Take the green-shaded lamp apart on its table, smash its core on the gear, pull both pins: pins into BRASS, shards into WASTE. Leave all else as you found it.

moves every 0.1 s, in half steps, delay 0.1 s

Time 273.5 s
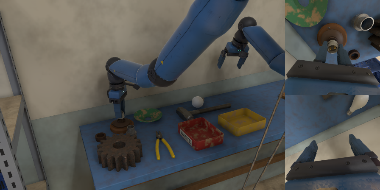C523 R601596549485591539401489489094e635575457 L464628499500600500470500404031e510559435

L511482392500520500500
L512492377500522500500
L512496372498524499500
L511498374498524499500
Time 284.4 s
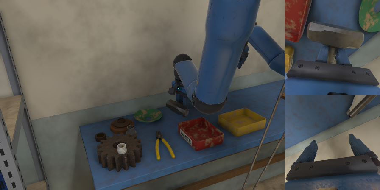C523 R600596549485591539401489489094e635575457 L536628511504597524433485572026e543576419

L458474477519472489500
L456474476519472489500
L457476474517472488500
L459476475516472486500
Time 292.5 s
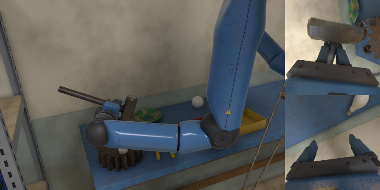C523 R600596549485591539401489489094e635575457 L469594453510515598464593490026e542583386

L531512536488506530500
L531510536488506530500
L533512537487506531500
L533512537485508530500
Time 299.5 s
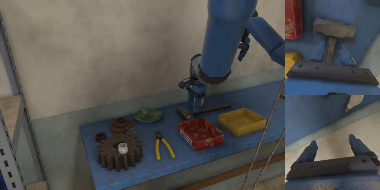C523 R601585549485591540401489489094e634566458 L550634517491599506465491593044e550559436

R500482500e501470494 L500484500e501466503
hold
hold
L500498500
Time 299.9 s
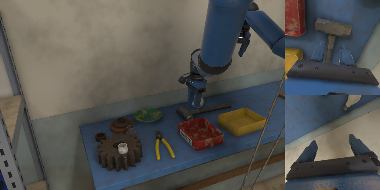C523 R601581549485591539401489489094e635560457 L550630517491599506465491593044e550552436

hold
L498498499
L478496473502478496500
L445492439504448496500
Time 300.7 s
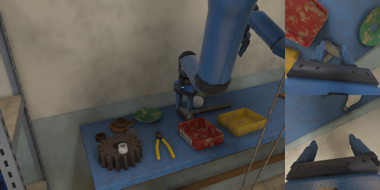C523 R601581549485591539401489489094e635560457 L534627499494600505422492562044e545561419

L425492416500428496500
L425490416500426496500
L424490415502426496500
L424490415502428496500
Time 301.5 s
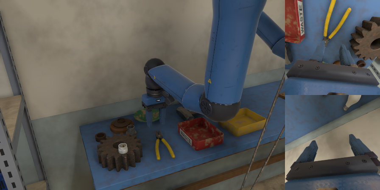C523 R601581549485591539401489489094e635560457 L501623462497600503410499456044e543568392

L424490415497428496500
L425490416497426496500
L425498418498426499500
L426508419496426498500
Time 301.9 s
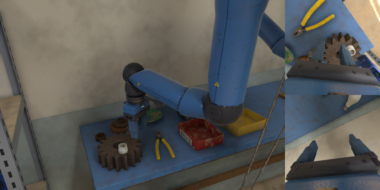C523 R601581549485591539401489489094e635560457 L484621443500600502447501415044e543568388

L448508443496448498500
L480502477497480501500
L497500496499496502500
hold
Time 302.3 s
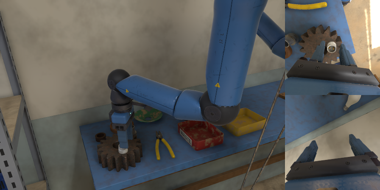C523 R601581549485591539401489489094e635560457 L476622433501600500475500403044e541568389

hold
L501516498
R498498499 L499540497
L498540499
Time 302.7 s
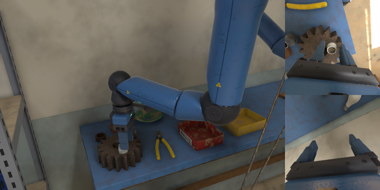C523 R601581549485591539401489489094e635560457 L476625433500600500475500403044e542568388

L499524502
L500510500
hold
hold
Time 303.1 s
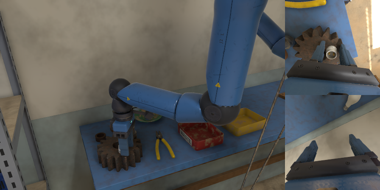C523 R601581549485591539401489489094e635560457 L476630433500600500475500403044e541568388

L500500500500498500497
hold
hold
L500498500500502500497
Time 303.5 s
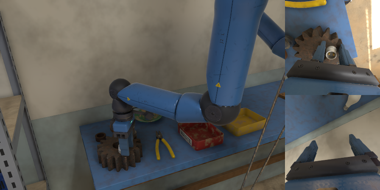C523 R601581549485591539401489489094e635560457 L476630433500600500476500403041e541568388

hold
L502500501500500500497
hold
L500500500500500500497
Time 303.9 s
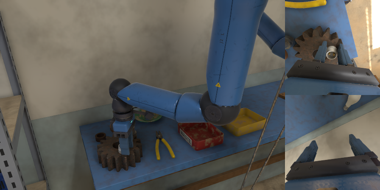C523 R601581549485591539401489489094e635560458 L476630434500600500476500403035e541568388

hold
L500498500500500500497
hold
L501500498
hold
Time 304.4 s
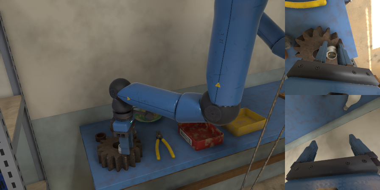C523 R601581549485591539401489489094e635560457 L476630434500600500476500403032e541568389

hold
L507496499
L515492496
L523490494
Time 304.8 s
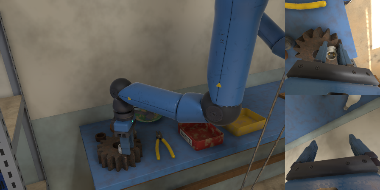C523 R601581549485591539401489489094e635560457 L477630433500600500476500403032e542568388

L526490493
L518494495
hold
hold
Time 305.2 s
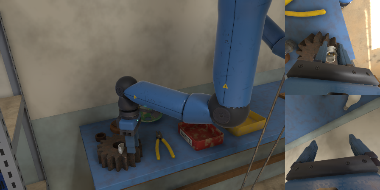C523 R601581549485591539401489489094e635560458 L481628432500600500476500403032e546568386

hold
L505496516498536513500
L511490532496572527500
L512486539491582531500
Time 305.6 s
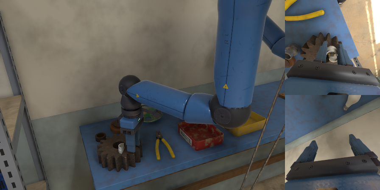C523 R600581549485591539401489489094e635560458 L482628435493600500457497410032e547568385

L512486539488582530500
L507486539483582530500
L503484539479580530500
L497482541473578531500
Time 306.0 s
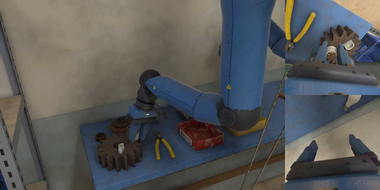C523 R601581549485591539401489489094e635560457 L484624444469595500415473454032e550568380

L491482540469576531500
L482482536463572529500
L470480530460570531500
L461482521455568531500
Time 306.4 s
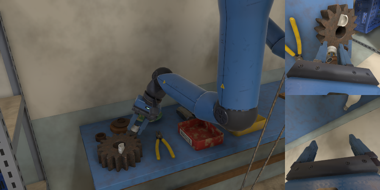C523 R601581549485591539401489489094e635560457 L481620452448585500416448516032e549568381

L454486513451566531500
L450490511447564530500
L453496510443560530500
L458508508439556532500
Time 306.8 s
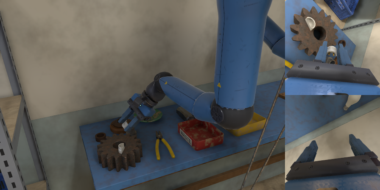C523 R601581549485591539401489489094e635560457 L470618455429571501452450572032e547568383

L463518506437552533500
L474526503433548532500
L486532502437542529500
L495530502462526519500
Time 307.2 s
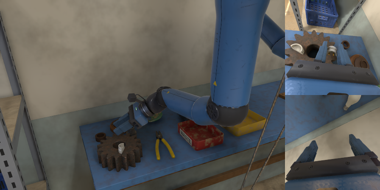C523 R601581549485591539401489489094e635560457 L463622457414552501494489599032e546568387

L500520500
L501510498
hold
hold
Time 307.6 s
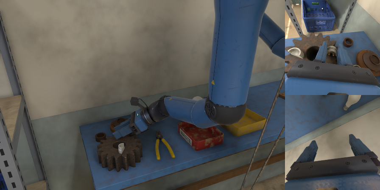C523 R601581549485591539401489489094e635560457 L463626457412547502502499600032e545568388

L501500498498500499513
hold
hold
hold
hold
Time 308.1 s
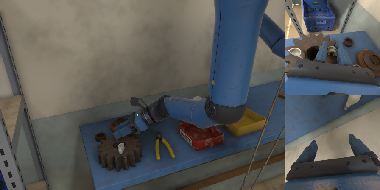C523 R601581549485591539401489489094e635560457 L463626457412547502502500600032e545568388

hold
hold
hold
L522486500
L544476497505496498500
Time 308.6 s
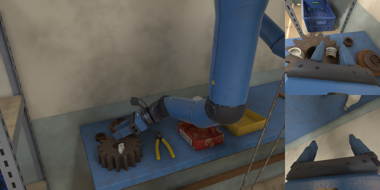C523 R601581549485591539401489489094e635560457 L463626457412547502502500600045e545568388

L531478491529480486500
L509486487555464474500
L497492483566454470500
L496496480567448468500
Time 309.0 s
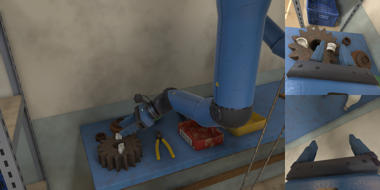C523 R601581549485591539401489489094e635560458 L469622455417556501487478597045e547568384

L495498478562444468500
L497498479558442468500
L498498477554438468500
L498498477551436469500
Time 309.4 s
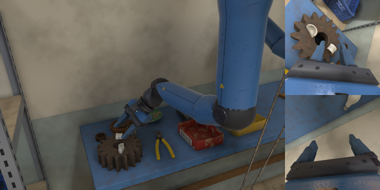C523 R601581549485591539401489489094e635560458 L468621450433574501442447561045e548568382

L497498479546432469500
L497498479542430469500
L497498479537426469500
L500498478533424469500
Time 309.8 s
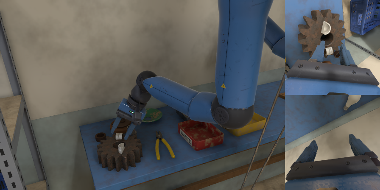C523 R601581549485591539401489489094e635560457 L468621446452588501412452501045e547568384

L500498478529422469500
L499498475524422469500
L498498477518420469500
L500502478513418469500
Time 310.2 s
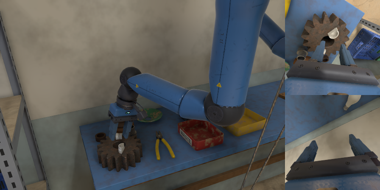C523 R601581549485591539401489489094e635560457 L467621440474597501422480441045e543568388

L499506479508418470500
L500508482505424471500
L501504489502452483500
hold
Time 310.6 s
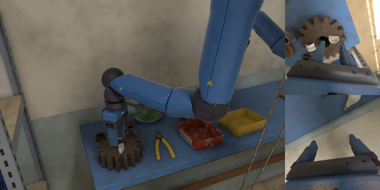C523 R601581549485591539401489489094e635560457 L467622436498600500469499405045e535567392

hold
hold
hold
L500524500
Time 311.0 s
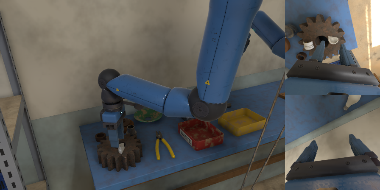C523 R601581549485591539401489489094e635560457 L468622435500600500476500403045e535567393

L500546500
L500540500
L500522500
hold
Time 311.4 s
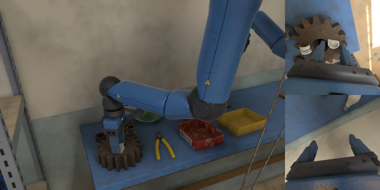C523 R601581549485591539401489489094e635560457 L467629435500600499476499403045e535567393

hold
L500498500502500501497
L500500500
hold
